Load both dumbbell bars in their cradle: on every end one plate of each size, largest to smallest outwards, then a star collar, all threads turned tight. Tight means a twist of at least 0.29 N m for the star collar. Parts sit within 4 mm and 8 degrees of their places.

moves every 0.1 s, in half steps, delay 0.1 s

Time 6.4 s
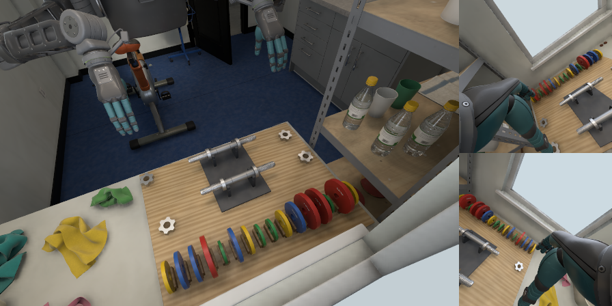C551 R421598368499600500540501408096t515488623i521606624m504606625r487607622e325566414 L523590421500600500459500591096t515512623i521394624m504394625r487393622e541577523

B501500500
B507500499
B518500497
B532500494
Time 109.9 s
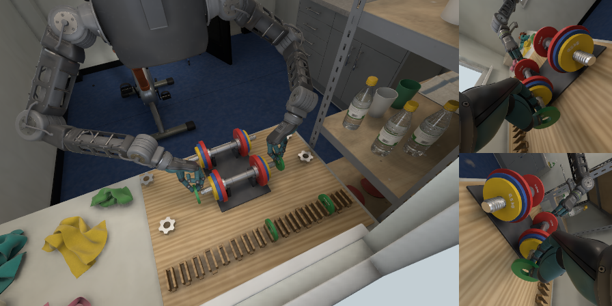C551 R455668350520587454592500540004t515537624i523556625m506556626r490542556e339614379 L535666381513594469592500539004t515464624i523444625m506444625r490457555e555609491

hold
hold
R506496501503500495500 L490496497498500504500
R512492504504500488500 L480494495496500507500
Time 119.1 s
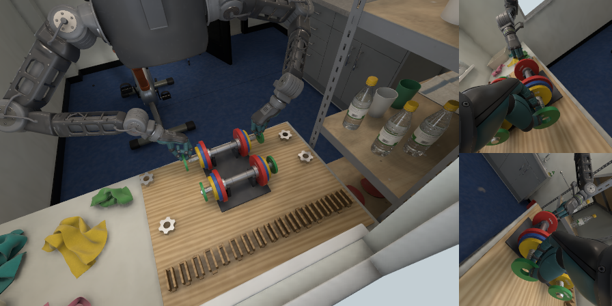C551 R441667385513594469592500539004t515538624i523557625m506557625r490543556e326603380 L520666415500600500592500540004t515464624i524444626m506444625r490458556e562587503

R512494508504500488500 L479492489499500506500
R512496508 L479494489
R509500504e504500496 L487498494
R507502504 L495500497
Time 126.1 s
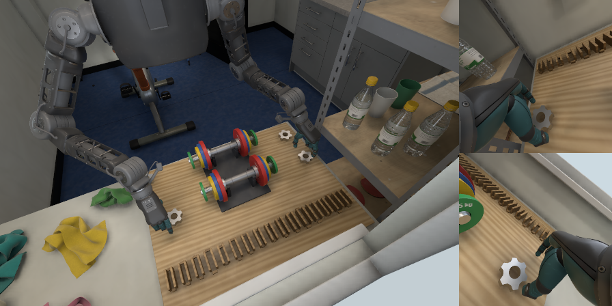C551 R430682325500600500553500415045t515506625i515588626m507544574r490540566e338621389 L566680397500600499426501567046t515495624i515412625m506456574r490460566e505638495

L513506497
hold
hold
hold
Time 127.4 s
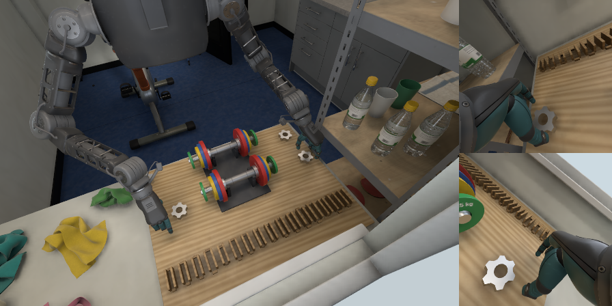C551 R430682326500600500553500415045t515506625i515588626m507544574r490540566e338621389 L569681396500600500425500567046t515495624i515412625m506456574r490460566e525630501

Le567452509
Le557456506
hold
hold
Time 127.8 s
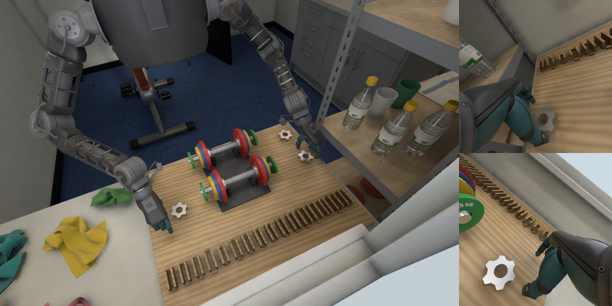C551 R430682326500600500553500415045t515506625i515588626m507544574r490540566e338621389 L569681396500600500425500567046t515495624i515412625m506456574r490460566e538621503

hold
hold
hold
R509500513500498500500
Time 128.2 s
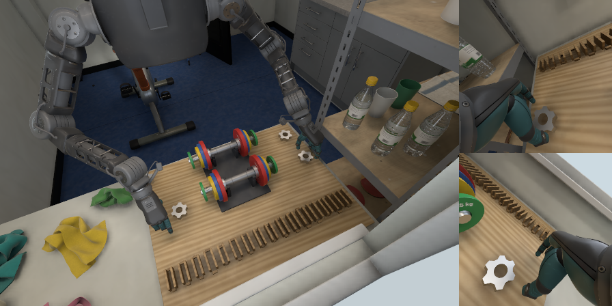C551 R430682326500600500553500415045t515506625i515588626m507544574r490540566e338621389 L569681396500600500425500567046t515495624i515412625m506456574r490460566e539620503

R518500527
R524502537500496500500
R526500538
R524500537500496500500
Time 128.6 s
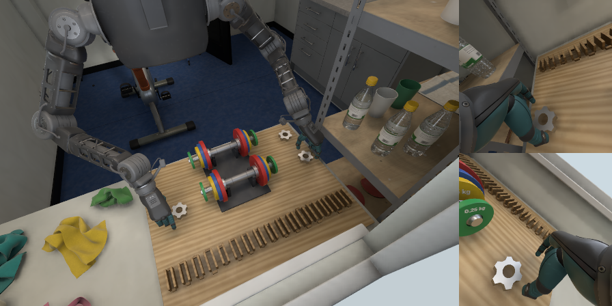C551 R433682330500600500554500416045t515506625i515588626m507544574r490540566e339622390 L569681396500600500425500567046t515495624i515412625m506456574r490460566e539620503

R523502534500496500500 L500502500500502500500
R518508527 L502508501500512500500
R513516520500498500500 L504516500500524500500
R509524513 L504524500500520500500
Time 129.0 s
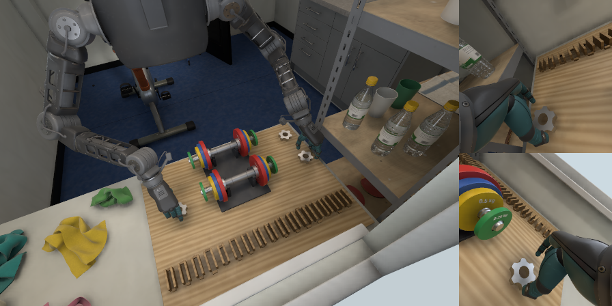C551 R437683337500600500556500417045t515506625i515588626m507544574r490540566e340624392 L569681396500600500428500569046t515495624i515412625m506456574r490460566e539619503

R505530507t500504500i500496500 L502530501t500496500i500504500
R501528503i500495500m499500499 L498528499t500495500i500506500
R500522500i500497500m499500500 L498522499t500496500
Rt499500500i500498500 L500510500t500490500i500505500
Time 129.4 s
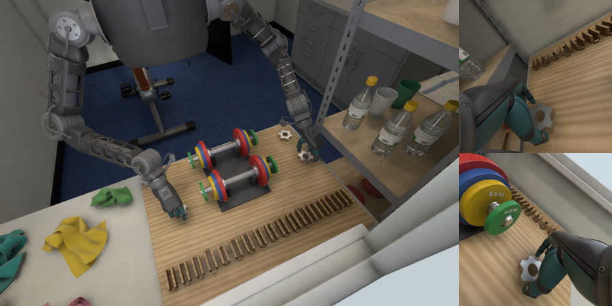C551 R439687339500600500556500417042t516507625i515586626m507544574r490540566e342626393 L569686396500600500434500575043t515493624i515414625m506456574r490460566e540618503

R502504501t500506500i500493500m500500499r500500499 L500504500t500496500i500505500
Rt500503500i500496500m501500500r500501500 Lt500502500i500505500
Rt500503500i500496500 Lt500499500i500503500
Rt500503500i500496500 Lt501490499i501510499m500500498r500500498
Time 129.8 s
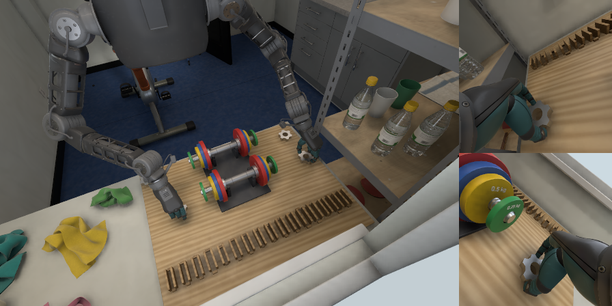C551 R439690339500600500556500417035t515511625i515579626m506544573r490540565e342626394 L569688396500600500434500575035t515488625i515421625m506456574r490460566e540619503

Rt501511499i501489498m500500498r500500498 Lt501482498i502517498m500500497r500500497
Rt501519498i502482497m500500497r500500497 Lt501480497i502519496m500500497r500500497
Rt501520497i502482496m500500497r500500497 L500498500t501479497i502521496m500500497r500500497
R500494500t501522496i502480496m500500497r500500497 L500496500t501478497m500500497r500500497
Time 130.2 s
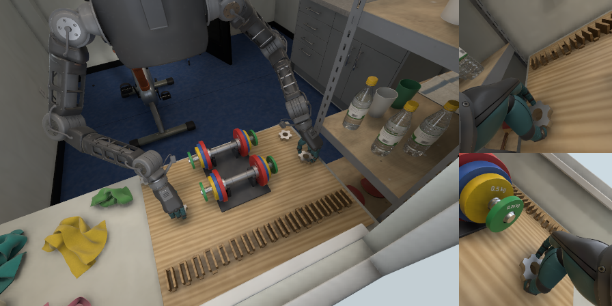C551 R439690339500600500556500417032t515513625i516576625m507544572r490541563e342626394 L569688396500600500434500575032t515486624i515423625m506456571r490460563e540619503

R500488500m500500497r500500497e496492491 L500490500m500500497r500500497
R503472499i502479496m500500497r500500497 L499476497t502479496m500500497r500500497e512488504
R505460498504502497500t501520497i502480496m500500497r500501497 L495466493t501481497i501519497m500500497r500499497
R507462499514508489500 L487466485502496505500t501482497i501518497m500500497
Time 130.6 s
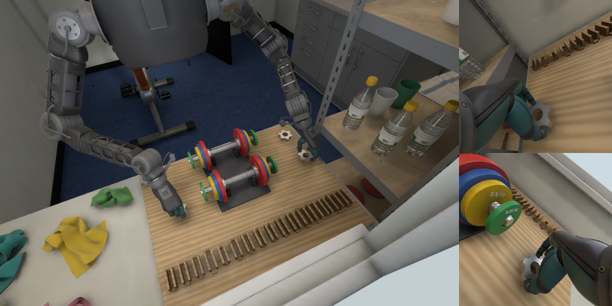C551 R439686339500600500556500417031t515514624i516577625m507544568r490541560e341625393 L569686396500600500434500575031t515486625i515423625m506456567r490460559e541618503

R507474499529518479500t501519497i501481496m500500497r500501497 L477472475505490516500t501483497i502517497m500500497r500499498
R505482498542526470500t501518497m500500497 L473478469512476535500t501485498i502516497r500499499
R508484497550532462500i501482497r500501498 L478482469517466551500t501486498i502515498m500499498r500499499
R511486501556536459500t501517498m500501498 L480486468521458562500r500499499
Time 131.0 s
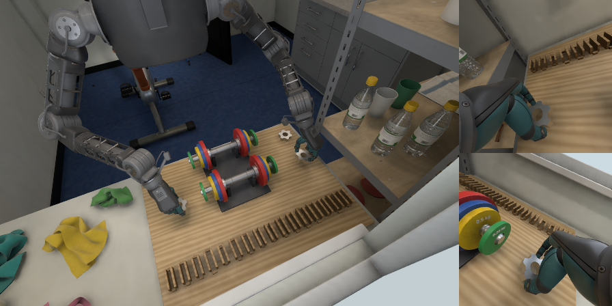C551 R441681340517596521545511412032t515514624i515577625m507544564r490542556e340624392 L564681392483598504427485566032t515486624i515422625m506456564r490458557e542619498

R512490504557538457500i502483497 L478488469521456564500
R513492504558536455500t501516498i502483497 L473490469522456567500
R513496506558536455500t501515498i502484497 L475492470522456567500
R516498508557536457500 L475494470521456564500
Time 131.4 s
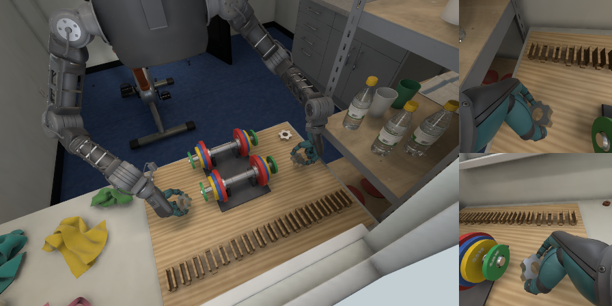C551 R445678342552571547529537412032t515514624i515577625m507545563r490543556e340626395 L557678386439579505428442538032t515486624i515422626m506455563r490457556e542625482

R516500508557538457500 L473494473521456564500i501517497
R517502511557536457500 L470496476521454564500
R516504513556536459500 L467498481523454565500
R516502513550532462500 L462502486521456564500
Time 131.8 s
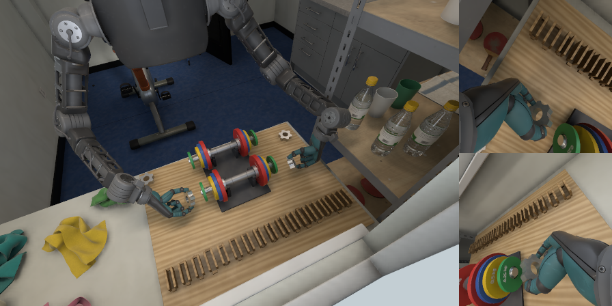C551 R449677344581531551523563426032t514514624i515577625m507545563r490543556e342630402 L550676379411544489455411507032t515486624i514422626m506455563r490457556e538628468

R514502512542526470500 L461502494520458564500
R517500511528518480500 L462504501519462556500t500486498i502516497
R518498509514510489500 L466504510517468547500e477514511
R515496505505504494500 L470502516511480528500e489508530
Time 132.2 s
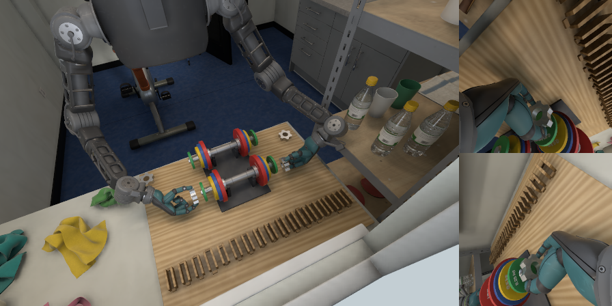C551 R453676345591503540524576440032t514514624i515577625m507545563r490543556e346635409 L542675378406507466497401487032t515486624i514422625m506455563r490457556e532632463

R507498504 L474500521504492511500e495506538
L483498516t500484498i503519497
R500500500500500500500 L489500508499500502500
hold
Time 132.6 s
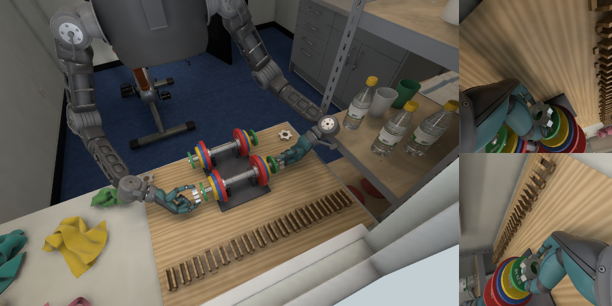C551 R454676346592500540525576441032t514514624i515577625m507545563r490543556e348635410 L538675381408501460506401484032t515485624i515422625m506455563r490457556e530633469

hold
Lt500483498
hold
hold
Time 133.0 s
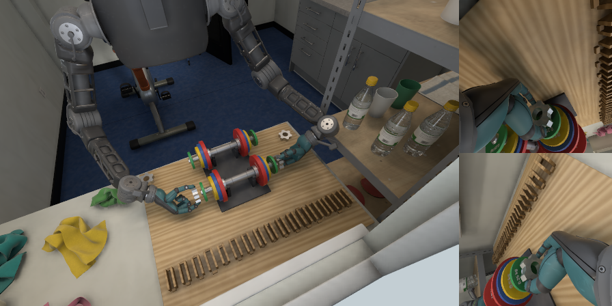C551 R454676346592500540525577441032t514514624i515577625m507545563r490543556e348635410 L537675381408500460507402484031t515485625i516422626m506455563r490457556e529634469

R513494500 L496496496500504500500t501484497
R524490501 L488496492500506500500
R531492504 L484496487
R526496506t503515498 L483498489
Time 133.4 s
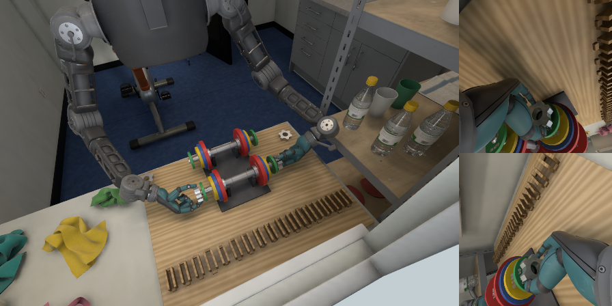C551 R457675346592500540526576441032t514514624i515577625m507545563r490543556e349636410 L536675380407500463507402484031t515485624i516422626m506455563r490457556e530633468

R514500507 L487498496
hold
Rt503516498i502483497
hold
Rt502513499i501486498 L499500497t501487499i501515498
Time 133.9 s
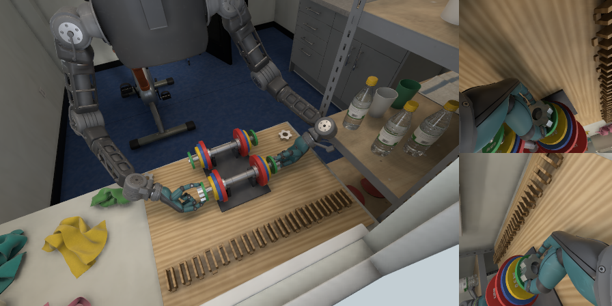C551 R459675347592500539525576441032t514514624i515577625m507545563r490543556e350636410 L534674379407500463506402484031t515485624i516421626m506455563r490457556e529634468

R504498502t501504500i501495500 L501498498t500496500i500505500
R501496503t500499500i500501500 L503494499t500501500i500499500
R497490510501502503500t500497500i500503500 L503488499501500498500t500503500i500497500
R494484517500504504500t500495500i500504500e471492508 L503482495503500495500t500505500i500496500e514494507
R488490532497506505500t501488500i501512500m500499505r500498504e464492518 L505480480504500493500t500513500i500490500m500501505r500502504e528486498
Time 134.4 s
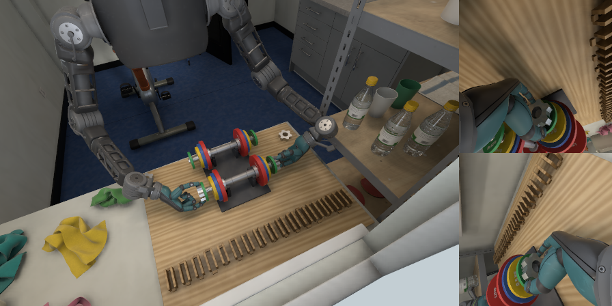C551 R459674348592501538524577441037t514512624i514584625m507545563r490543556e349636410 L534673379407501463506402483037t515487624i515415626m506455563r490457556e529634468

R485498544497504505500t501491500i501508500m500498507r500497506 L513476466502502492500i500492500m500501506r500503506e528484480
R484494550497504505500i500503500m500498507r500498507 L512468463501500494500i500496500m500500506r500502507e521486472
R484480546497504505500m499500506r500500506 L508458470503500495500i500501500m500500506r500500506
R488462537498506504500i500493501m499501504r500500504 L501448485504500493500i500506501m500500505e521486502
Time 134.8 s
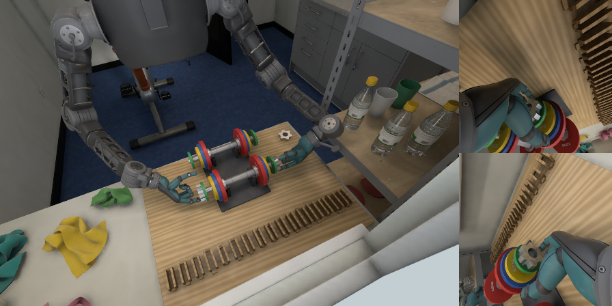C551 R456672356593506535519576438055t515502624i514602623m507542570r490540563e342634415 L536668373407506463501402482056t515498624i516398624m506456569r490460563e534631465

R494450521498506504500i502488503m500501503 L496444500504500493500i498512502e528484521
R503446499i504486503r500500501 L489454521i497516503m500500502r500500501e521488538
R512448481i505488503 L483470538504502500500i494516502e516490548
R519454462i506493501 L475492550i492512500e513492555
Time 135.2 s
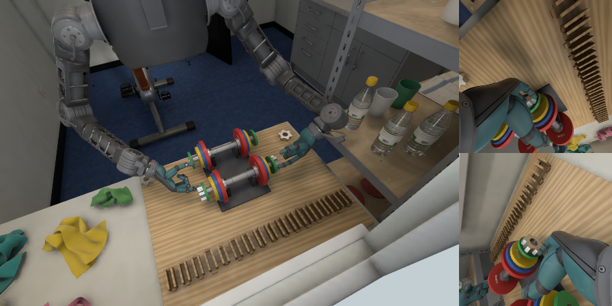C551 R454666361594509533514578439052t515502624i511594625m506543574r490540566e336632419 L536659372408511463496402482054t515499624i523403625m506456574r490459565e538628468

R523472453 L478506549t500499500i494500499e506494555
R523496453i503505500 L480524544i495495499
R519516458i501507500 L483540534i496492499
R513534469i500508500 L490552515i497490499
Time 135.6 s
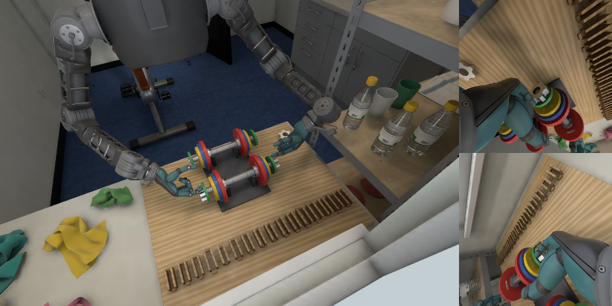C551 R459660352594508533515576437047t515502624i518585626m506543574r490540566e341633413 L531659382407511464496402480045t515498624i513419625m506456574r490460566e539627478

R506548483i500508499 L500554496i498487499
R500552504i498507499 L508544475i499487499
R492548521i497506499 L515530461i500492499
R486538538i495502499 L517512457i502498500
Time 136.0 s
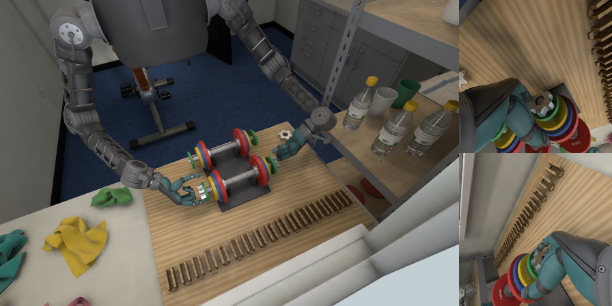C551 R461668349594508532516576436052t515502624i520595626m506543574r490540566e345635411 L531668380407511464497402479053t515498624i511403624m506456574r490460566e537629477

R480524544 L517498457i503503501
R481504547i497494500 L513480464i504506502
R483484543i497490501 L510464471i504510503
R487464530i499487502 L504454487i502514503
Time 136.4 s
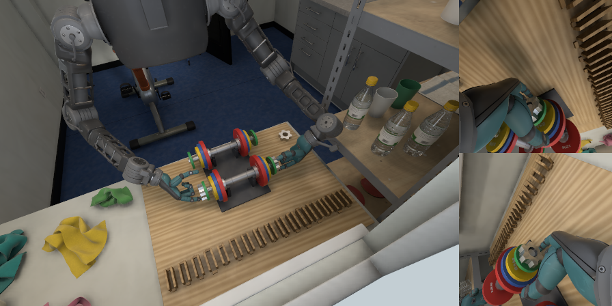C551 R457672358594508533515576437056t515502624i514603623m506543574r490540566e342635416 L534667372407511464497402480058t515498624i516394622m506456574r490460566e539628468

R493452514i501485503 L499450502i499520504
R502448496i504485503 L491458522i495522503
R510450480i504490502 L480472539i493518502
R520458465 L479492547i494507500
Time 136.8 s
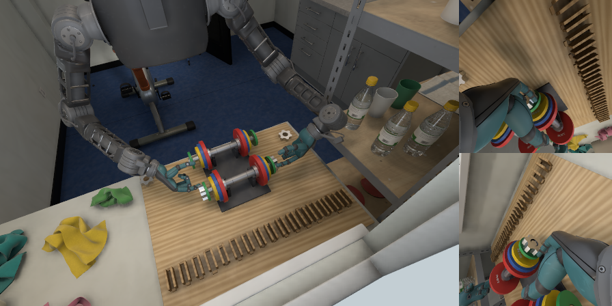C551 R456664361594508532514577438047t515502624i512585625m506543574r490540566e337633419 L534658373408511464496402481046t515498624i518416626m506456574r490460566e540627469

R523474458i503502501 L481504547i497499500
R521496457i502505500 L481522542i498496500
R519514458i501507500 L484538532i498493499
R513534469i500508499 L491548513i499490499
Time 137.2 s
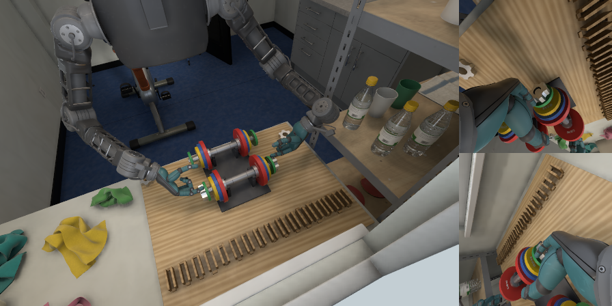C551 R460660353594508533516576437046t515502624i517582626m506543574r490540566e342634414 L530660382407511464496402480045t515498624i514419626m506456574r490460566e539628478

R508548484i499510499 L501552494i500488499
R497556505i499510498 L509544473i501487499
R491550522i498509499 L515530461i502491499
R484538537i498504499 L515510456i503496500
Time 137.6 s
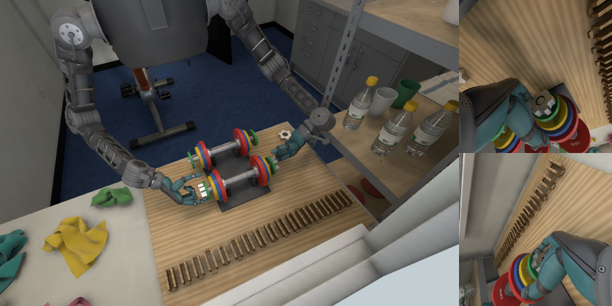C551 R461668350594508532516576437052t515502624i518594625m506543574r490540566e346635411 L530669380407511464497402479052t515498624i512405625m506456574r490460566e537629477

R483522543i497499500 L517494457i503501500
R484502546i497495501 L514478462i503505501
R485484544i497490501 L510464471i503509502
R488466532i498486502 L506454487i501513503
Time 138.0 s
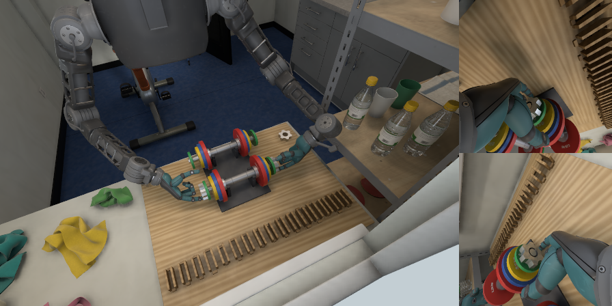C551 R458672358594508533515576437057t515502624i514604623m506543574r490540566e343635417 L533667372407511464497402480057t515498624i517395623m506456574r490460566e538628468

R494454517i502484503 L500450504i499518503
R502448496i504485503 L491458522i496519503
R510450480i504489502 L481474538i494516502
R521456463 L477492547i493507500
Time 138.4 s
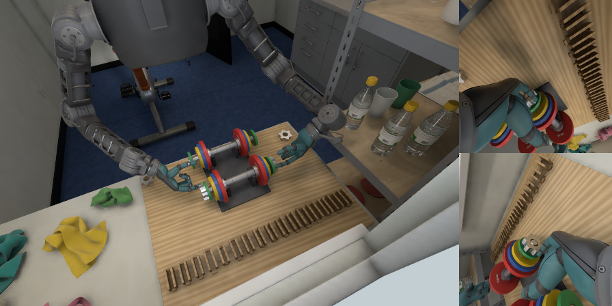C551 R456664361594508533514577438048t515502624i512586625m506543574r490540566e338634420 L533658372408511463496402482047t515498624i521414626m506456574r490460566e540627469

R522474460i503502501 L479506547i496499500
R521498457i502505500 L480522544i496495499
R519516458i501506500 L485538535i497492499
R513534469i500509499 L490550515i497489499
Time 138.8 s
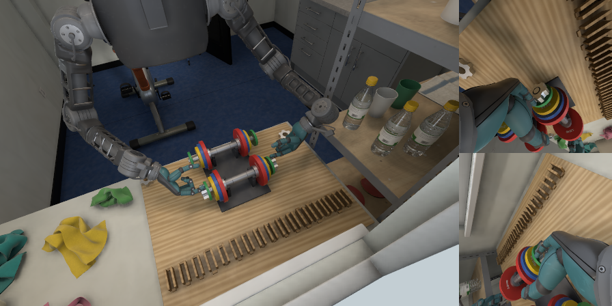C551 R461660353594508532515576437046t515502624i517582626m506543574r490540566e343634414 L529659381407511464496402480045t515498624i514420626m506456574r490460566e538628478

R505548485i499509499 L498554495i499487499
R497554505i499510499 L508546475i499485499
R493550519i498508499 L513532466i501490499
R494532521i498504499 L510516476i502496500
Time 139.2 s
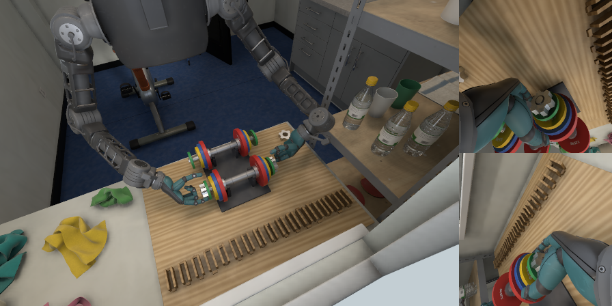C551 R462668350594508532516576437052t515502624i518594625m506543574r490540566e347636412 L529668379407510464497402480053t515498624i511404624m506456574r490460566e537629477

Ri497499500 L503506490i503501501
Ri497497500 Li503503501
Ri497495500 Li503505501
Ri498494501 Li502506501
R496502509i499493501 L502498492i502506501
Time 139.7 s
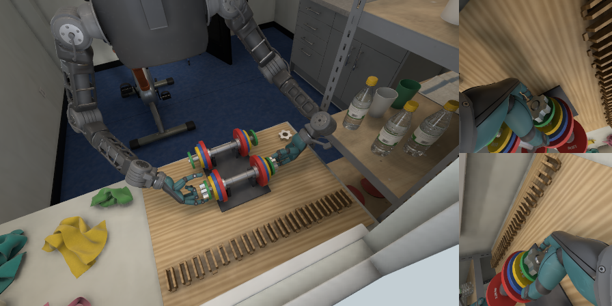C551 R462671352594508532515576437054t515502624i515598624m506543574r490540566e347636414 L530670377407511464497402480053t515498624i515402625m506456574r490460566e537629473

R489508526i499492501 L509494473i502507501
R484506541i499490501 L516482459i502508501
R481492547i499487502 L515466461i502510502
R485470539i501485502 L510454476i500514502
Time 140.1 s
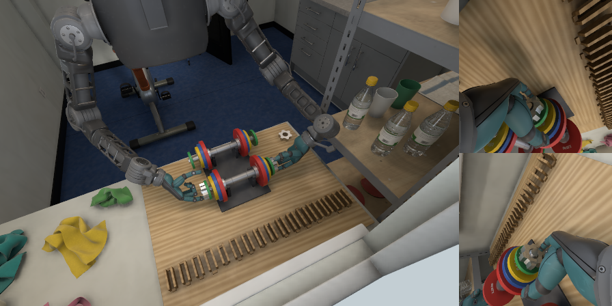C551 R459672357594508533515576437055t515502624i512599624m506543574r490540566e344636417 L532668372407511464497402480055t515498624i517398624m506456574r490460566e537629468

R493454523i503484502 L501448498i499517502
R501446503i504485502 L491452518i497518502
R510448485 L481468538i495513501
R518458469i503498501 L479488547
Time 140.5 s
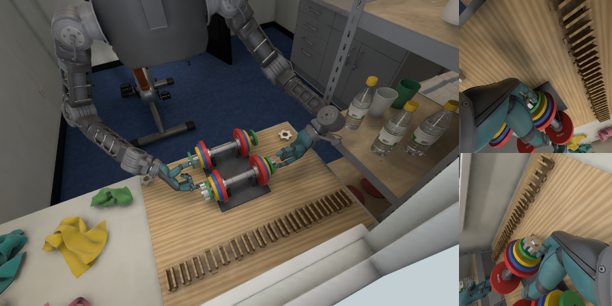C551 R458664362594508532515577438046t515502624i513583625m506543574r490540566e339634421 L532658372408511464496402481046t515498624i519416626m506456574r490460566e539627468

R521474457i503503501 L479506550i496498500
R521496454i502505500 L480524544i496494499
R519520458i501507500 L485544530i496490499
R514540471i500508499 L492554512i498487499
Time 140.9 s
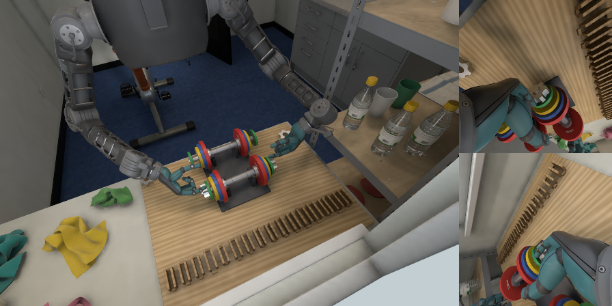C551 R462660354594508532515576437046t515502624i517583626m506543574r490540566e344635415 L528659380407511464496402480044t515498624i515422626m506456574r490460566e538628478

R504554491i499510499 L502556487i499483499
R494556513i499511499 L512542463i500484499
R487550534i496508499 L519522453i501492499
R484532546i495503499e477496524 L519502453i503498500
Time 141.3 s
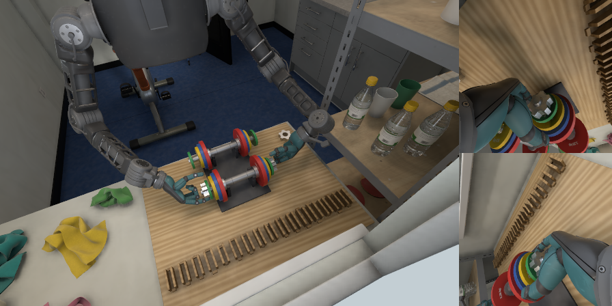C551 R463669351594508532516576436053t515502624i519596625m506543574r490540566e348636413 L529669377407510464497402479054t515498624i511402624m506456574r490460566e536630475

R479512550i495497500e469492527 L517482457i504503501
R479488546i496492501 L510466467i504508502
R486468538i499487502 L504454482i502513503
R495454520i501485503 L499450502i499517504
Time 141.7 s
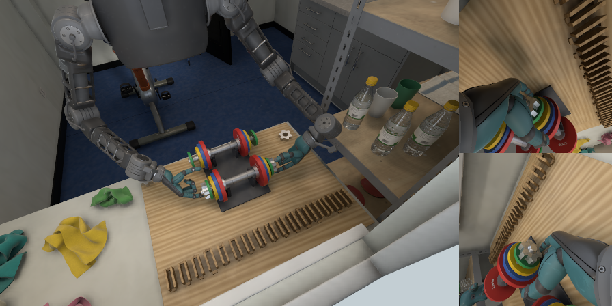C551 R459671360594508533515577437057t515502624i511603622m506543574r490540566e343635418 L532666370407511464496402480058t515498624i519393622m506456574r490460566e538628466

R503446499i504484503 L490454524i496520504
R513448479i504487502 L479472541i494518502
R522452460 L472494551i492511500
R524476452i503501501 L476512548i495500499
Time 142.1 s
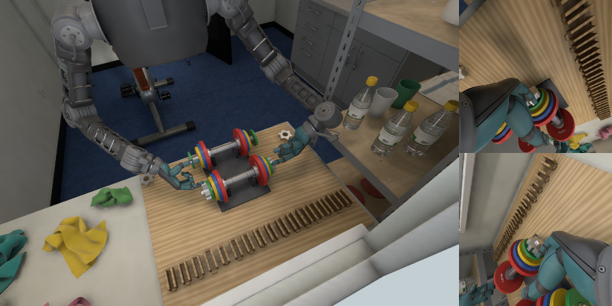C551 R460661360594508532515577438046t515502624i514583626m506543574r490540566e340634419 L530657374408511464495402481046t515498624i518418626m506456574r490460566e539628471

R521502453i502505500 L480532544i497495499
R520526461i502507500 L485548530i498492500
R512546477i500509500 L495556506i499488500
R502556496i499511499 L504554482i499483499
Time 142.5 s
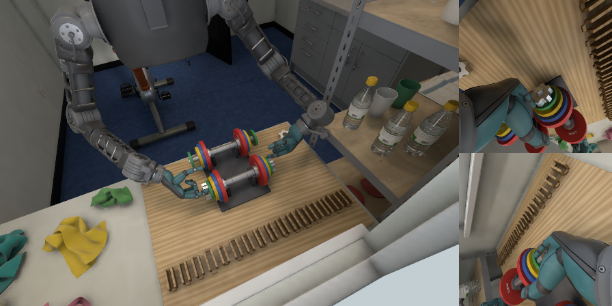C551 R464662351594507532516576437046t515502624i518583626m506543574r490540566e346635412 L527663381407511464496402480044t515498624i513421626m506456574r490460566e536629479

R491556518i499511499 L513538462i500486499
R485544535i498507499 L518518451i502493499
R481526547i497501500 L520498452i504499500
R484522541i496495500 L516496459i505504501
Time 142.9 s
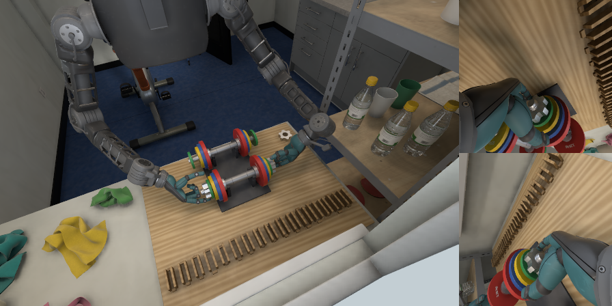C551 R463671354594508532516576437056t515502624i519601624m506543574r490540566e347636414 L529669374407510464497402479055t515498624i512399623m506456574r490460566e536630471

R495536520i496490501 L511522470i504509502
R507528486i497487502 L498536504i502511502
R525472441 L473512567i500506501
R534416419i500498500 L455472612i499502501
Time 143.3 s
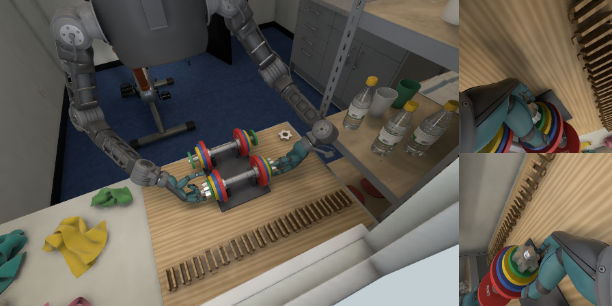C551 R463676355594508533516576437051t515502624i514592625m506543574r490540566e347637417 L530673371407510464497402480051t515498624i517407625m506456574r490460566e536629465

R517414462i501501500 L470448577
R493448519 L496444512i499500500
R483500534 L511476470
R489536521 L512518463
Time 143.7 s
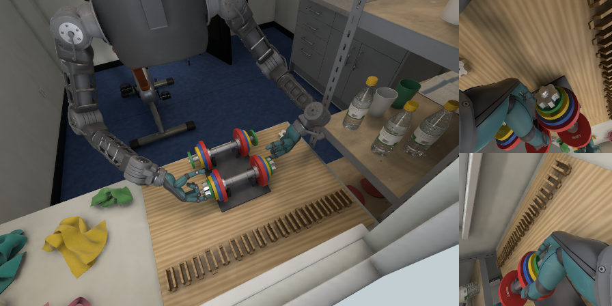C551 R465662349594508532515576437051t515502624i515592625m506543574r490540566e349636411 L525665383408511463496402480051t515498624i515408626m506456574r490460566e536629481

R494552521 L516534459
R488552537 L520522452
R481534551 L521496448i504506501
R478520554i495489501 L520482452i505511502
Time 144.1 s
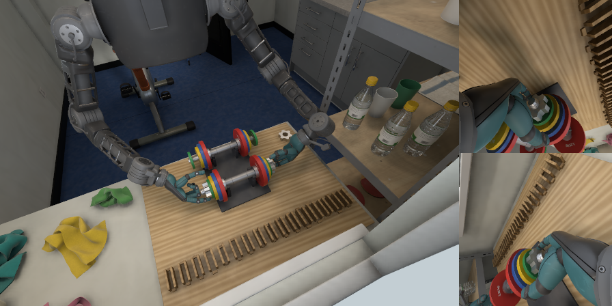C551 R464669353594508532516575436055t515502624i519601624m506543574r490540566e347636414 L528669376407510464497402479055t515498624i512400623m506456574r490460566e536630472

R489530526i496483503 L515510465i503515503
R508542488i499480503 L506540487i502520504
R528496440i500487501 L480528548i500515502
R536430415i501500500 L455488607i499501500
